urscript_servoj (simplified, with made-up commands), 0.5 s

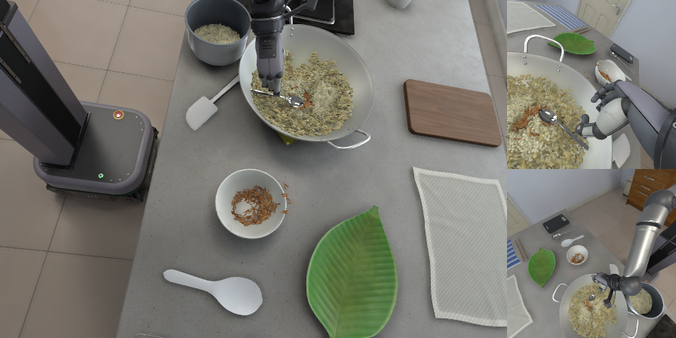R joints 110 2 35 57 101 72 -34, 654 -112 134, 35 6 -94, -1 -100 -7, 17, tips 14 19 91, 14 60 92, 5 37 62, -8 34 55. Torso joints 816. Camera 548 -543 682, 11 37 -92, 98 9 15
servoj([1.9219, 0.0323, 0.6172, 0.9995, 1.7714, 1.2640, -0.5970])
rq_move(201)
set_thumb([0.014, 0.019, 0.091])
set_index([0.014, 0.060, 0.092])
set_middle([0.005, 0.037, 0.062])
set_ring([-0.008, 0.034, 0.055])
set_torso([0.816])

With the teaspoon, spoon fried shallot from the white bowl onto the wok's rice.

servoj([1.8567, -0.0327, 0.6277, 0.8473, 1.7792, 1.3295, -0.8047])
rq_move(199)
set_index([0.015, 0.060, 0.092])
set_middle([0.006, 0.037, 0.062])
set_ring([-0.008, 0.034, 0.054])
